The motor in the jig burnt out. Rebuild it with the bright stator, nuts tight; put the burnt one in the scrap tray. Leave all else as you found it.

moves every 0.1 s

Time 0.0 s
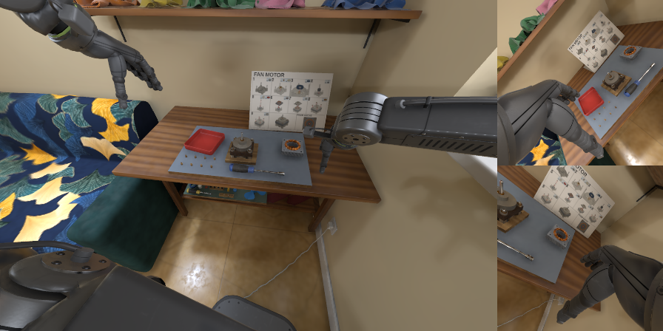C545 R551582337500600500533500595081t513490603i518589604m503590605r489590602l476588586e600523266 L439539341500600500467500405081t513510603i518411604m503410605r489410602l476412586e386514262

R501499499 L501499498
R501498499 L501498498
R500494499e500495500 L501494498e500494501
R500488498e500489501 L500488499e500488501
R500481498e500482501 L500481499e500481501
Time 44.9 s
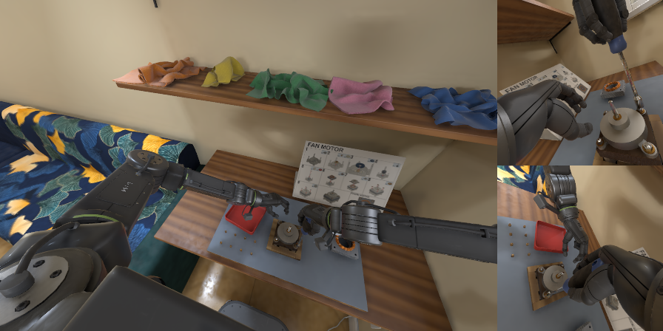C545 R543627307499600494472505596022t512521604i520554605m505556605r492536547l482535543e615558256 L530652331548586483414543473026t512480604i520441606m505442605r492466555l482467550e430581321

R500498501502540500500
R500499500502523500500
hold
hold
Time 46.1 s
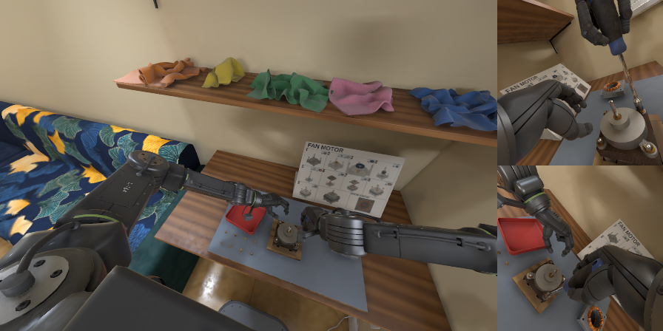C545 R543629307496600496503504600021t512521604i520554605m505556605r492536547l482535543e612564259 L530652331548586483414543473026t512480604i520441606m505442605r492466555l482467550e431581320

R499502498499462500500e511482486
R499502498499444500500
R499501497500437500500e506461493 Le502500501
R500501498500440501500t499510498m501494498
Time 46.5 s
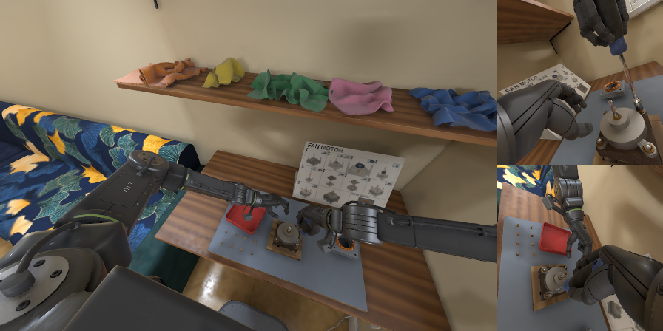C545 R542629307500600494448505585021t512522604i520554605m505556605r492536547l482535543e616557256 L530652331548586483414543473026t512480604i520441606m505442605r492466555l482467550e431581321

R500501499500446501500
R501501501500451501500e487469516
R501501502501455501500e495500508
R500501500500457501500e502530501
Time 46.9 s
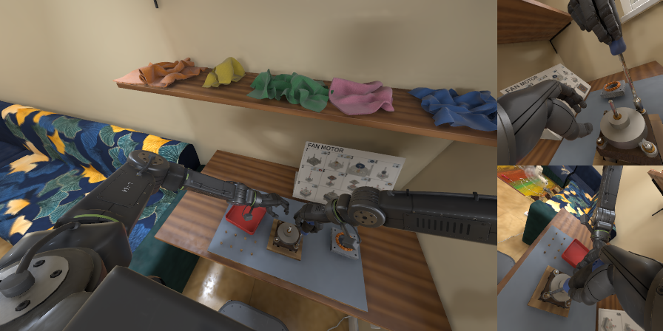C545 R543629307503600496411505546021t512521604i520554605m506556605r492536547l482535543e613546259 L530652331549586483414543473026t512480604i520441606m505442605r492466555l482467550e431581321

R500501498500453501500
R500501497499443501500
R500501497499435501500
R499501497499437501500
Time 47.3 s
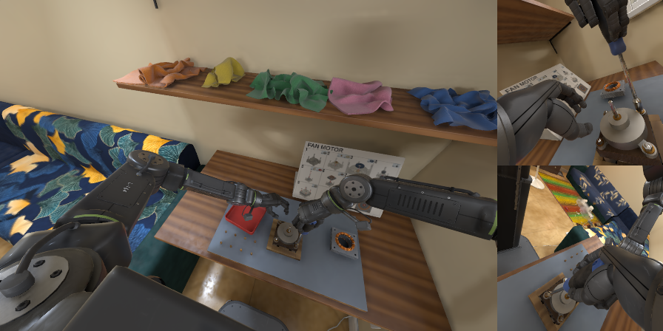C545 R543629307506600498401505485021t512521604i520554605m506556605r492536547l482535543e611557262 L530652331548586483414543473026t512480604i520441606m505442605r492466555l482467550e431581321

R499500498499450501500t501510498
R499498498500472501500
R499496498500494501500e496497505
R499495498500512500500e505495495
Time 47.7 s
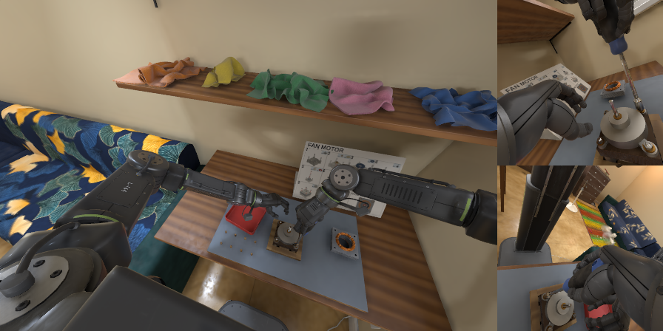C545 R543628306505600499410504457021t512521604i520554605m506556605r492536547l482535543e607560267 L530652331548586483414543473026t512480604i520441606m505442605r492466555l482467550e431581320

R500495499500527500500i500495499m499495498e512493486
R500497499500545500500e517490479
R500498500500558500500
R500499500500562501500
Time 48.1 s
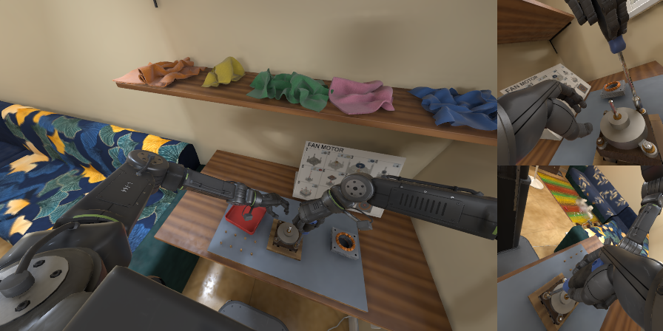C545 R543628306506600497400506505022t512521604i520554605m505556605r492536547l482535543e612556261 L530652331548586483414543473026t512480604i520441606m505442605r492466555l482467550e430581320

R499498500501559501500
R499498500501555501500e504469492
R498498499501552501500
R497498498500550502500
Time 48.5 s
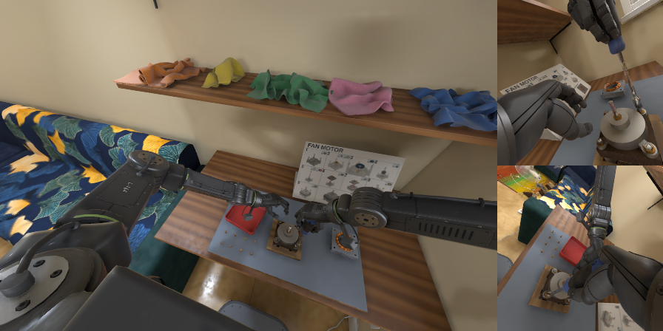C545 R543628306503600494422506562021t512521604i521554605m505556605r492536547l482535543e614549257 L530653331548586483414543473026t512480604i520441606m505442605r492466555l482467550e431581320

R498499499501553502500
R500498501501561501500e502536497
R501498502502565500500
R501497502503559500500
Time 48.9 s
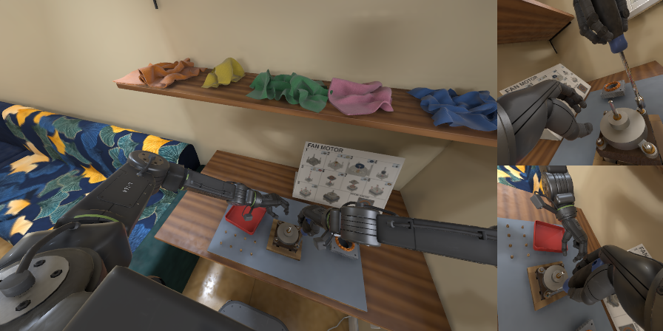C545 R543628307498600494476506597021t512521604i521554605m505556605r492536547l482535543e615558256 L530653331548586483414543473026t512480604i520441606m505442605r492466555l482467550e431581321

R500497501503546500500
R500498500502528500500
hold
hold
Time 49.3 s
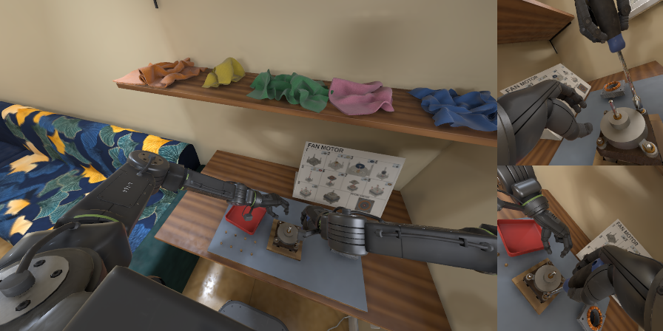C545 R543628307496600497507503600021t512521604i521554605m505556605r492536547l482535543e613564259 L530653331548586483414543473026t512480604i520441606m505442605r492466555l482467550e431581320

hold
hold
R499502499
R499503500t502511498i499494498
R499505499
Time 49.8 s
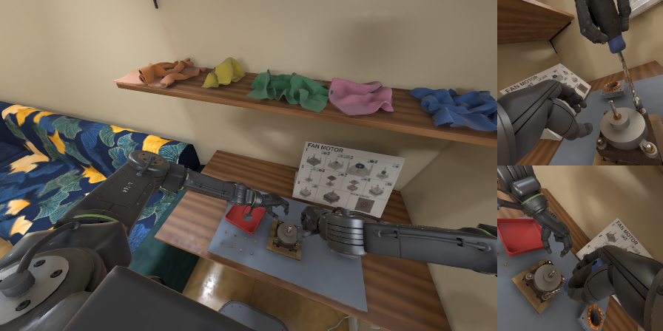C545 R543628307496600497508504600021t512521604i521554605m505556605r492536547l482535543e612565259 L530653331548586483414543473026t512480604i520441606m505442605r492466555l482467550e431581320

R500505499500498500500
R500503499500492500500e502495498
R500502499500482500500
R499502499499462500500
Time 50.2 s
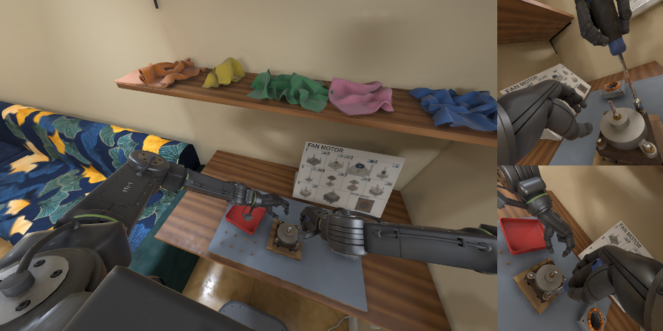C545 R543629307497600496500504600021t513521605i521554605m505556605r492536547l482535543e613564259 L530652331548586483414543473026t512480604i520441606m505442605r492466555l482467550e431581321

R499503498499444500500e511472486
R500502497499438500500
R501502497500440501500
R501502498500446502500
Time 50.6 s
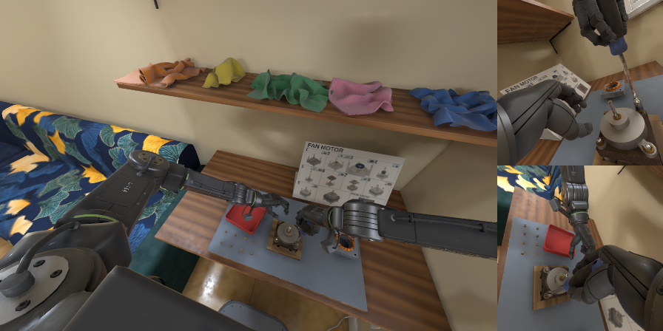C545 R542629307501600494441506581021t513522605i521554605m505557605r492536547l482535543e615553256 L530652331548586483414543473026t512480604i520441606m505442605r492466555l482467550e431581321

R501502501500451501500e487471516
R501502502500455501500e495503508
R500502501500456501500e502531501
R500502498499451501500
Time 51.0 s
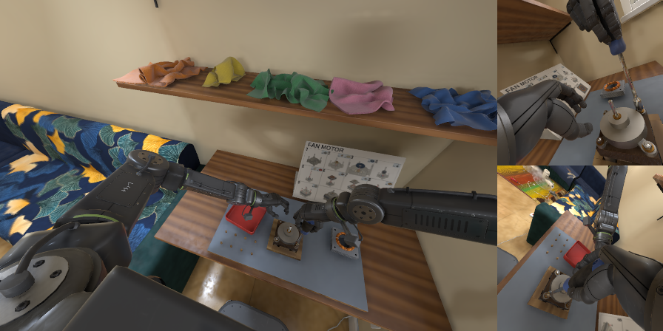C545 R543628307504600495409506540021t513522605i521554605m505556605r492536547l482535543e614549259 L530652331548586483414543473026t512480604i520441606m505442605r492466555l482467550e431581321

R501502497499441501500
R501502497499434502500
R499502498499438502500
R499501498499452502500e478511526
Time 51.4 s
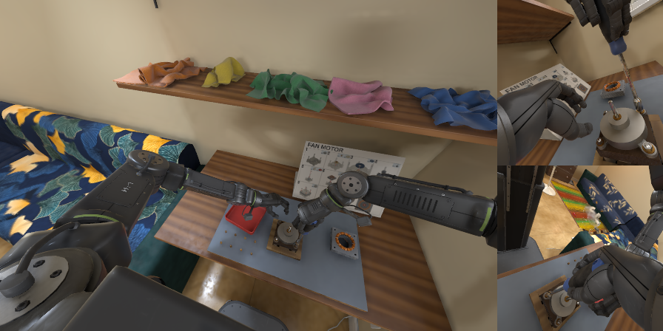C545 R543629306506600498403505475021t513522605i521554605m505556605r492536547l482535543e609559264 L530652331548586483414543473026t512480604i520441606m505442605r492466555l482467550e431581321

R499498498499475501500
R499496498500496500500
R499496499500513500500
R500496499500528500500t500511497
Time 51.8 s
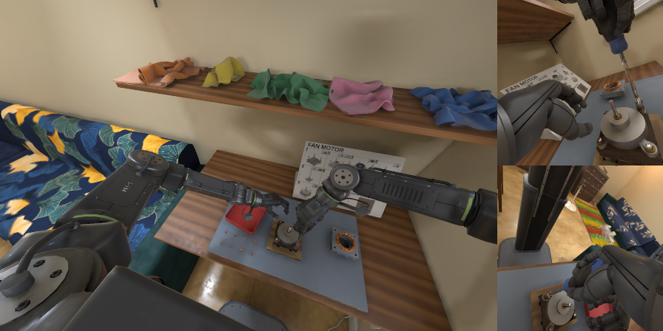C545 R543628306506600499409505460021t513521605i521554605m505556605r492536547l482535543e607559266 L530652331548586483414543473026t512480604i520441606m505442605r492466555l482467550e431581320

R500498499500547500500e519492476
R500498500500559500500
R500498500501563501500e517476476 Le503498501
R499498500501561501500e513477481
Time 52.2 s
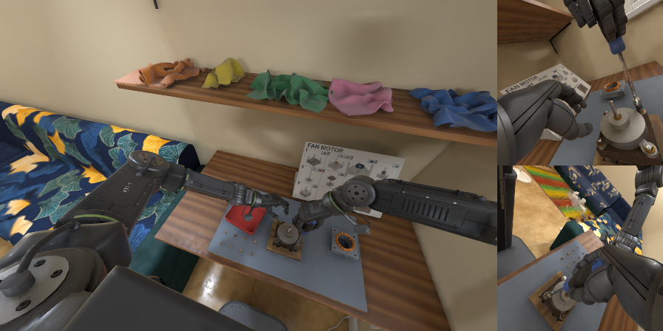C545 R543629306505600495401506516021t512521605i521554605m505556605r492536547l482535543e613556259 L530653331548586483414543473026t512480604i520441606m505442605r492466555l482467550e431581320

R498498499501559502500e512500480 Le501499501
R497498499500559502500e512527478 Le502501501
R499498500501563501500
R501498501502569500500
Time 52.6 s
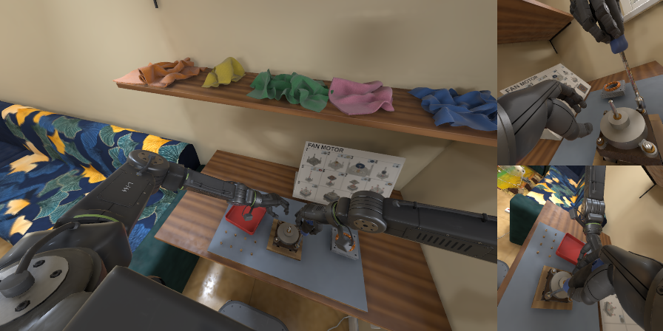C545 R543628306501600492432506573021t512521604i521554605m505556605r492536547l482535543e617559253 L530652331548586483414543473026t512480604i520441606m505442605r492466555l482467550e431581321

R502497503503570500500
R501497503503562500500
R500497502503548500500
R499500501502529500500
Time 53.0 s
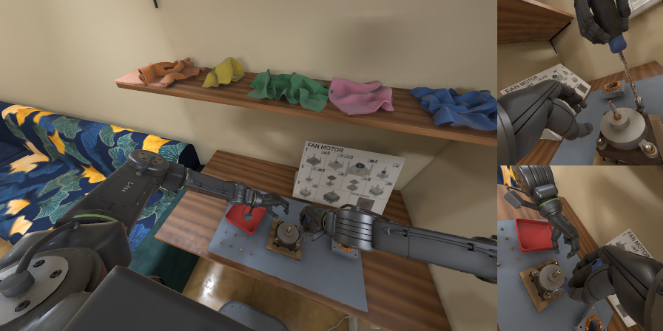C545 R543628307496600495495505600021t512521604i521554605m505556605r492536547l482535543e614570255 L530652331548586483414543473026t512480604i520441606m505442605r492466555l482467550e431581321

R500502500
R500504499
R500504498500499499500
R500503499500491499500e503494498
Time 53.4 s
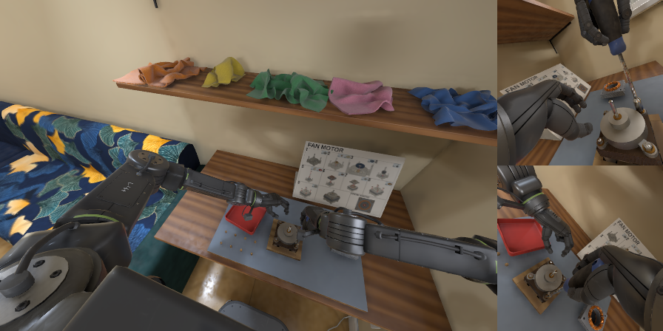C545 R543629307495600496507504600021t512521604i521554605m505556605r492536547l482535543e613572256 L530652331548586483414543473026t512480604i520441606m505442605r492466555l482467550e431581321

R499502499500479499500
R499502498499458500500
R500503497499441500500
R500502497499433500500e509466493
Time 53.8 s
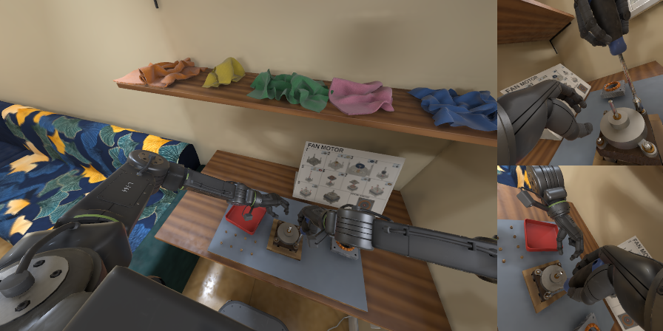C545 R543629307499600494470505595021t512522604i521554605m505556605r492536547l482535543e616567253 L530652331548586483414543473026t512480604i520441606m505442605r492466555l482467550e431581321

R501502498500433501500
R502502499500435501500
R502502501500437502500
R501502501500436502500
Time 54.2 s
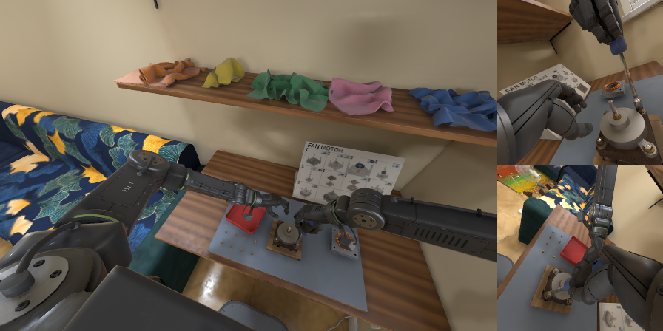C545 R543629306504600494413506550021t512522604i521554605m505557605r492536547l482535543e616557255 L530653331548586483414543473026t512480604i520441606m505442605r492466555l482467550e431581321

R500502499500431502500
R499501498499428502500e476517533
R499501498499435502500
R498500498499449502500
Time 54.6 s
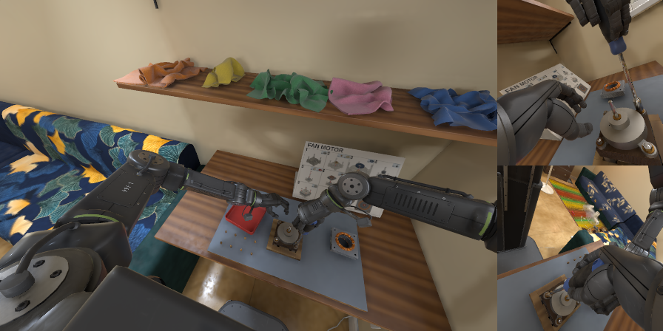C545 R543629307506600498403505477021t513522604i521554605m505556605r492536547l482535543e610561264 L530652331548586483414543473026t512480604i520441606m505442605r492466555l482467550e431581321

R498498498499472501500
R499497498500493501500
R499496498500512500500
R500496499500527500500e512494486
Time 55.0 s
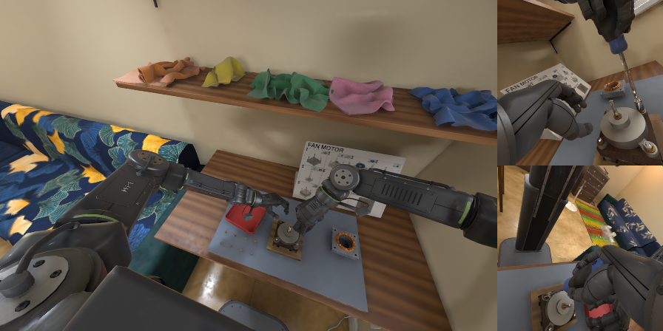C545 R543628306505600499409504459021t512521604i521554605m505556605r492536547l482535543e608562266 L530652331548586483414543473026t512480604i520441606m505442605r492466555l482467550e431581320

R500497500500545500500e518489478
R500498500500559500500
R499498500501563501500
R499498500501561501500e513476481
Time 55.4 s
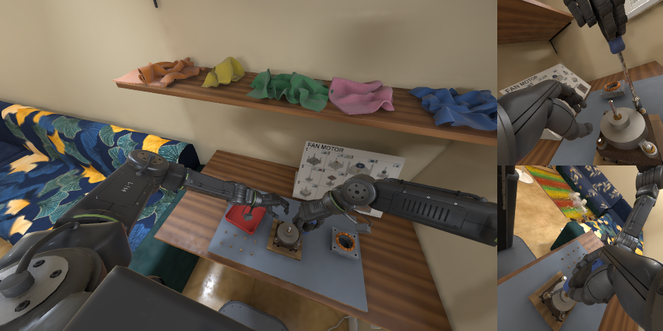C545 R543628306505600496401506514021t512521604i521554605m505556605r492536547l482535543e614558258 L530652331548586483414543473026t512480604i520441606m505442605r492466555l482467550e431581320

R499498500501558501500
R498498499501557502500
R498498499501558502500
R499498500501563501500
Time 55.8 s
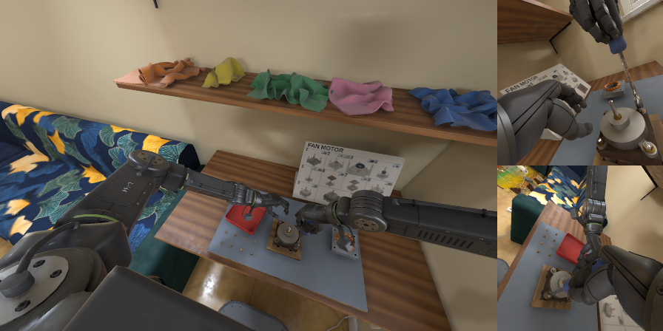C545 R543628306502600493430506571021t512521604i521554605m505556605r492536547l482535543e616555254 L530652331548586483414543473026t512480604i520441606m505442605r492466555l482467550e431581320

R500498501502569501500e494535505
R501497502503564500500
R500497503503553500500
R500497502502534500500
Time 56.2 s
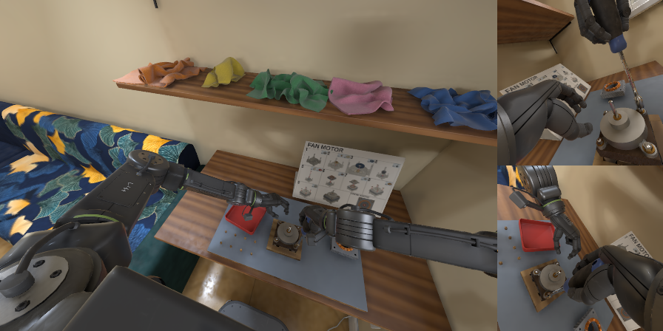C545 R543628307496600495492505600021t512521604i521554605m505556605r492536547l482535543e614565256 L530652331548586483414543473026t512480604i520441606m505442605r492466555l482467550e431581321

R500498500501518500500
R500499499
hold
hold
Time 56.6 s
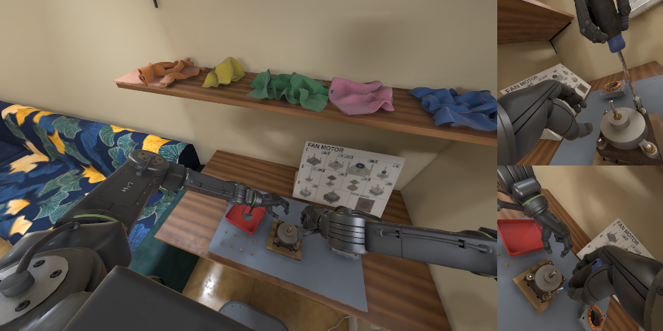C545 R543628307495600496507504600021t512521604i521554605m505556605r492536547l482535543e613567258 L530652331548586483414543473026t512480604i520441606m505442605r492466555l482467550e431581321

hold
R500501499
R500502500
R500504500
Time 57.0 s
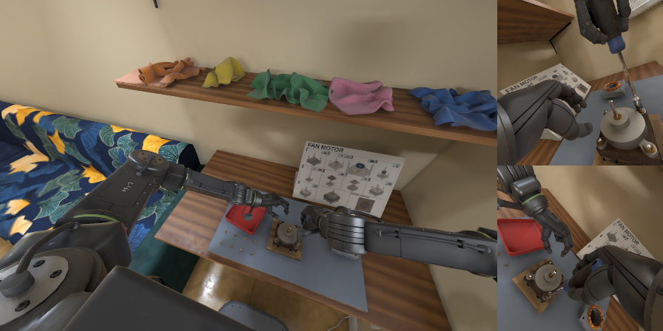C545 R543628307496600496507504600021t512521604i521554605m505556605r492536547l482535543e613567258 L530652331548586483414543473026t512480604i520441606m505442605r492466555l482467550e431581321

R500504500500499500500
R500503499500492500500
R500502498500482500500e506492492
R500502498500462500500
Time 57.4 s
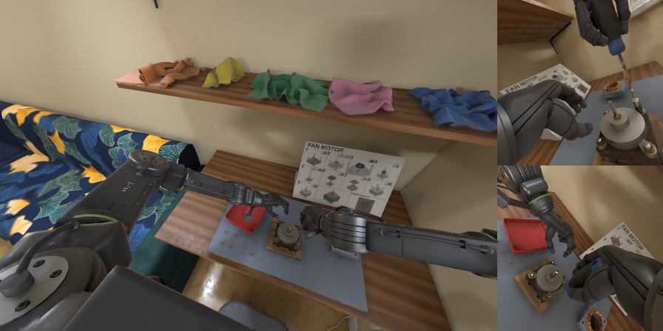C545 R543629308496600496496504600021t512521604i521554605m505556605r492536547l482535543e614567257 L530652331548586483414543473026t512480604i520441606m505442605r492466555l482467550e431581321

R499502498499444500500e511472487
R499502497499437500500
R500502497500438501500e498455506 Le502500501
R501502498500443501500
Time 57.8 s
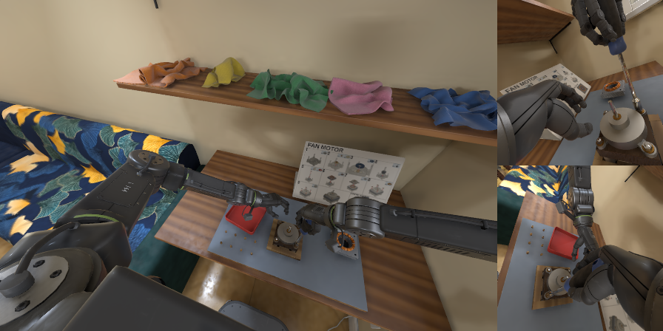C545 R542629307501600493434506575021t512522604i521554605m505556605r492536547l482535543e616557255 L530652331548586483414543473026t512480604i520441606m505442605r492466555l482467550e431581321

R502502500501447501500e490475515
R501502501501449501500e494505510
R500502500500447501500
R500502498499439501500
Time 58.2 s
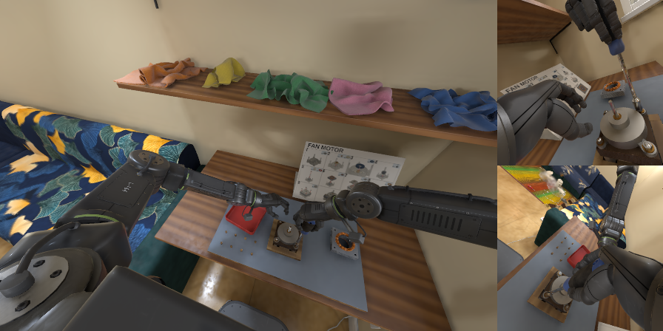C545 R543629307505600496404506527021t513522604i521554605m505556605r492536547l482535543e614553258 L530653331548586483414543473026t512480604i520441606m505442605r492466555l482467550e431581321

R500502497499432501500
R499501498499435502500
R499501498499446502500e476513529
R499499498
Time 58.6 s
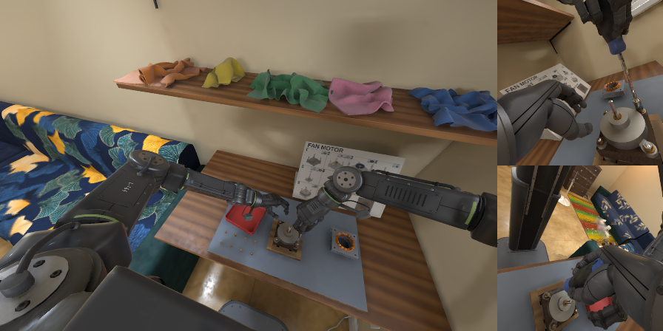C545 R543629307505600499408504461021t513522604i521554605m505556605r492536547l482535543e608560266 L530652331548586483414543473026t512480604i520441606m505442605r492466555l482467550e431581321

R499497498500489500500
R499496498500509500500
R499496498500523500500
R500497499500542499500e518491478
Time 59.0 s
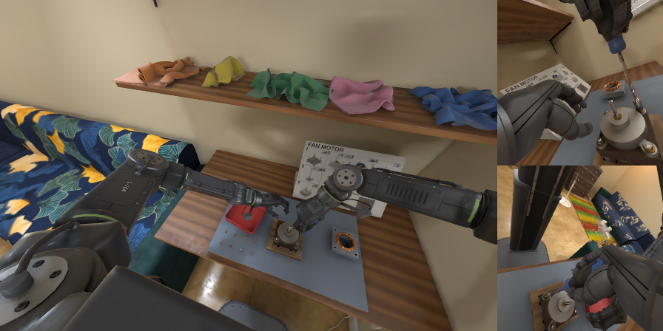C545 R543627306506600498405505469021t512521604i521554605m505556605r492536547l482535543e608559266 L530652331548586483414543473026t512480604i520441606m505442605r492466555l482467550e431580320

R500498500500557500500
R500498500501563500500e518477475
R500498500501562501500
R498498499501559501500e513490481
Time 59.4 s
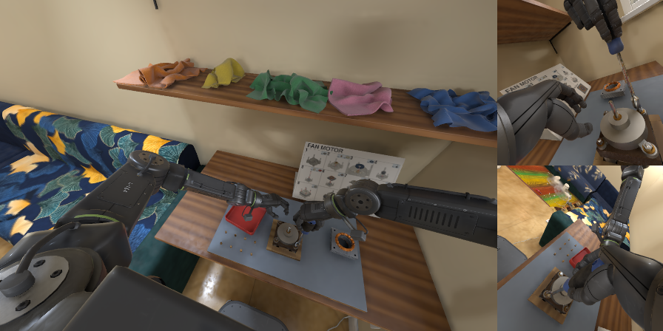C545 R543629307505600495407506536021t512521604i521554605m505556605r492536547l482535543e614554259 L530653331548586483414543473026t512480604i520441606m505442605r492466555l482467550e431581321

R497498498500559502500e513520478 Le501500501
R498498499501561502500
R500498501502567501500
R501498503503571500500
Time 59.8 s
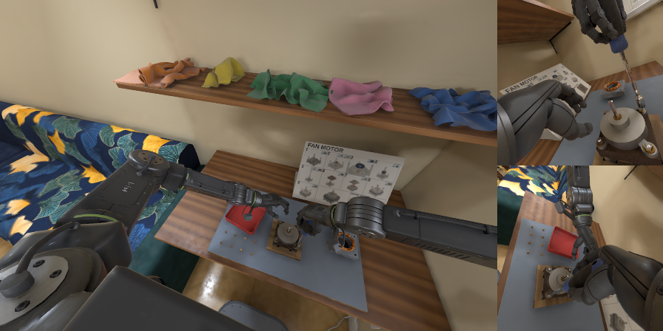C545 R543628306500600492442507581021t512521604i521554605m505556605r492536547l482535543e617561252 L530652331548586483414543473026t512480604i520441606m505442605r492466555l482467550e431581321

R501497504503565500500e489529513
R500497503503553500500e486519519
R500499502502534500500
R500501500
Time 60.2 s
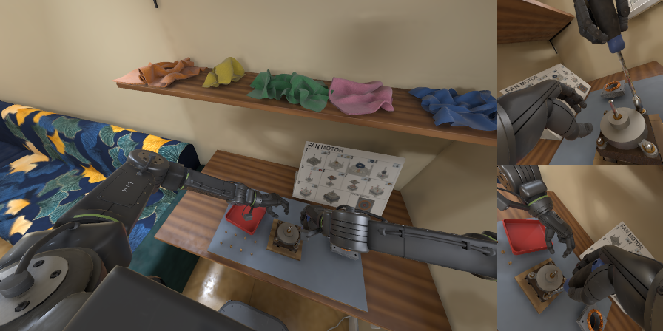C545 R543628307495600495504505600021t512521604i521554605m505556605r492536547l482535543e614568256 L530652331548586483414543473026t512480604i520441606m505442605r492466555l482467550e431581321

R500503499501507499500
R500504499
R500503498500494499500
R500502499500484500500
